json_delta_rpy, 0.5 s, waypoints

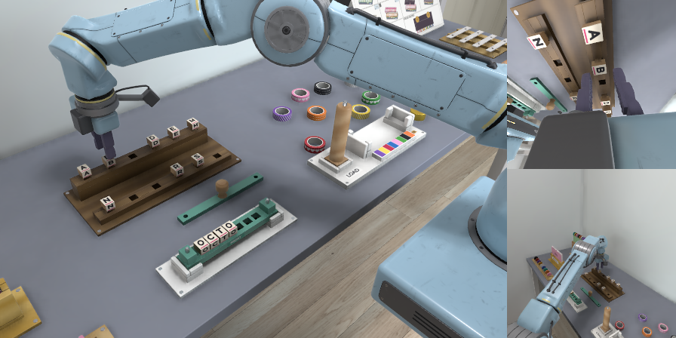R 651 389 86, 0 0 -100, 100 0 0, 29. Camera -8 635 575, 57 -52 -63, -67 -74 1

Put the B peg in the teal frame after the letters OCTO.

{"arm": {"position": {"x": 1.3, "y": -0.2, "z": -21.1}, "rotation": {"roll": -0.2, "pitch": -0.2, "yaw": -0.4}}}
